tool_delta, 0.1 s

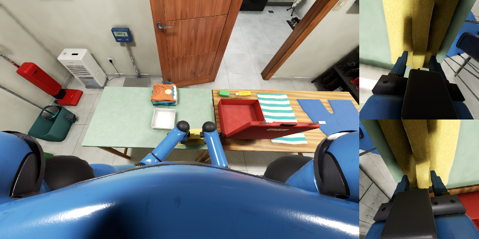R 192 849 275, 12 99 4, 0 -4 100, 59. L 23 851 278, 2 100 3, 0 3 -100, 58. Base. Head 0 63. Camera 1692, 0 89 45, 100 0 0

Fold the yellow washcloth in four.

R500490500 L500509500500500500499 B500500500 E500500
